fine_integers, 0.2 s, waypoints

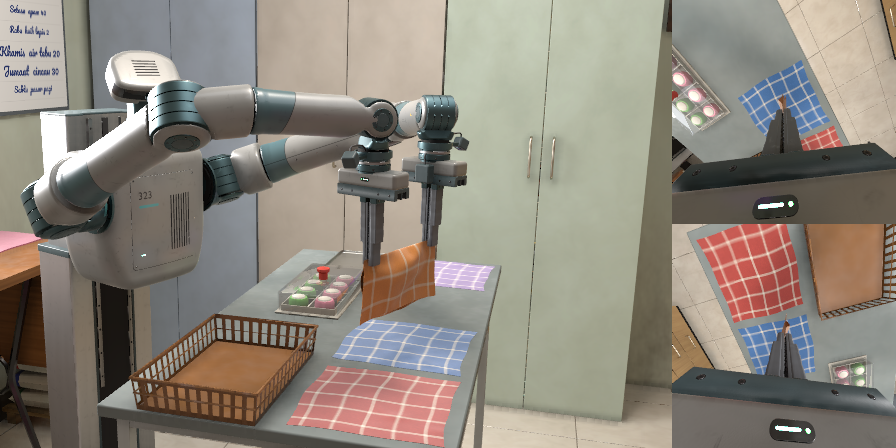R 667 13 211, 0 1 -100, -100 7 0, 2. L 681 216 211, 0 -2 -100, 100 -7 0, 2. Base. Camera 1389 -1148 569, -56 80 -21, 82 57 2
66746,1299,21088,-21301,22941,139,207,68099,21628,21125,22894,21289,-247,210,0,0,0

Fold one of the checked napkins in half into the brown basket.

66721,923,21090,-21294,22946,140,347,67973,21256,21104,22800,21388,-269,351,17,-10,-5
